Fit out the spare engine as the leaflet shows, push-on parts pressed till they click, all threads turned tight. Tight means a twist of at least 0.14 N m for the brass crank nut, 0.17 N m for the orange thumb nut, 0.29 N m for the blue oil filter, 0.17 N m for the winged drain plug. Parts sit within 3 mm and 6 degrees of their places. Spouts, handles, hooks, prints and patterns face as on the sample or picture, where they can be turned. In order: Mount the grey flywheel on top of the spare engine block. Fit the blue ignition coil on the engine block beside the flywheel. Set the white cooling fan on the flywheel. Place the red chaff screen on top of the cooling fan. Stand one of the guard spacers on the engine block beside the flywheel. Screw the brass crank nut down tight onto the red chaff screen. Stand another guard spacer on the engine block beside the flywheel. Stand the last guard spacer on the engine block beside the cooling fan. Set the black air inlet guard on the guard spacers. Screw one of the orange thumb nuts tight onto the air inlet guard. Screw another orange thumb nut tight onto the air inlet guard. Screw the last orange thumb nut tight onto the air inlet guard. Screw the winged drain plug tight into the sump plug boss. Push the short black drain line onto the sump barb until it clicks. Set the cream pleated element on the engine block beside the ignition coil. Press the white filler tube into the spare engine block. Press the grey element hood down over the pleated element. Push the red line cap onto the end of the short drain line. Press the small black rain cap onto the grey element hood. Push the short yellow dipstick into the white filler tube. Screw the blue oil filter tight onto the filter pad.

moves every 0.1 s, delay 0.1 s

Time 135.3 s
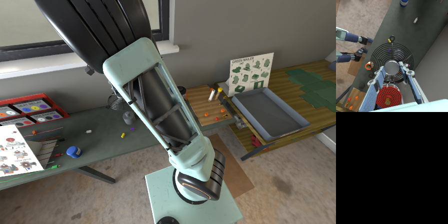C552 R439606365499600499412500548047e479509292

R541495535501499499500
R540496534
R541496535
R541497535
R539497534500499500500
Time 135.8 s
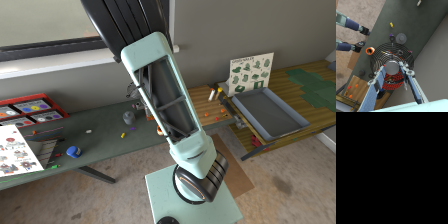C552 R464604387500600499412500547047e485511305

R537498531e505510521
R529504524
R520511516
R509512508
R503509503
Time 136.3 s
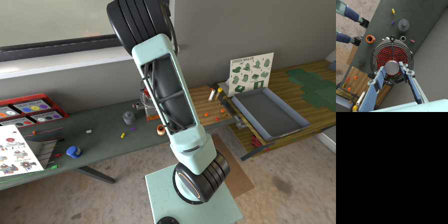C552 R477607398500600499412500547047e487516314

R499504500501500500500
R499501499
hold
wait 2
R500499500
R500502499
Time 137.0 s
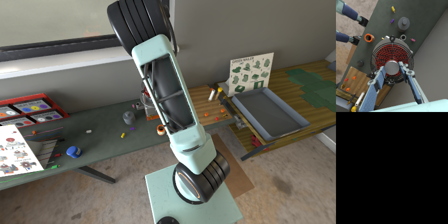C552 R477610398500600500412500547047e487516314

R500504499499500500500
R500504499
R500504500
R500504500
R500504500
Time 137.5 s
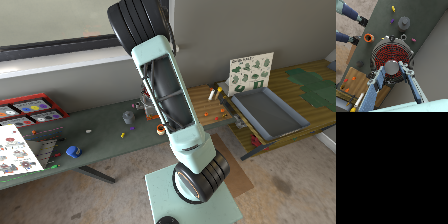C552 R477613398500600499412500547047e487517315

R500504500
R500504499
R500504499
R500505500
R500504500
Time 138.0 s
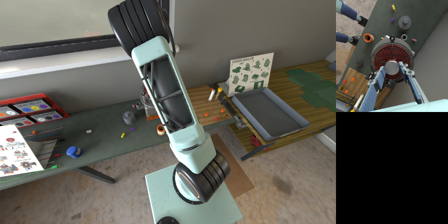C552 R477615398500600499412500547047e486518316

hold
R500499499
hold
hold
R500500500500500500515
hold
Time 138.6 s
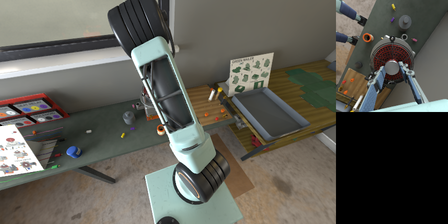C552 R477617398500600499412500547047e486518316

hold
hold
hold
hold
R500494500
